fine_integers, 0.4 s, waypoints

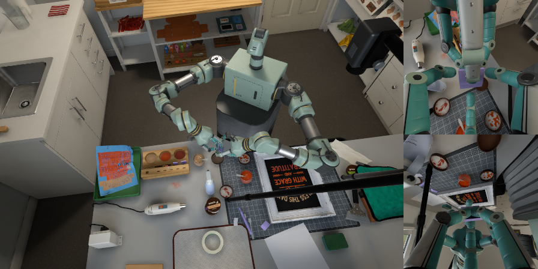R 444 18 246, -20 62 -76, -95 8 31, 2, tips 0 -7 146, 7 3 146, -11 6 147. L 441 32 229, 18 -75 -64, -77 -51 38, 59, tips 0 37 139, 33 -19 139, -32 -19 139. Base. Camera 945 308 1280, -43 -33 -84, -52 85 -7
44360,1798,24611,-17352,21117,9335,186,0,-666,14584,694,285,14641,-1095,629,14672,44061,3178,22931,21674,-9341,6575,5876,0,3714,13869,3282,-1909,13934,-3202,-1860,13859,0,0,0

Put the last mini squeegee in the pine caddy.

45001,318,25766,-17480,21037,9260,0,0,351,14016,-706,-315,13740,449,-257,13713,43559,6811,24729,22231,-8052,5892,4910,0,3215,13267,2882,-1609,13334,-2803,-1560,13259,0,2,-3
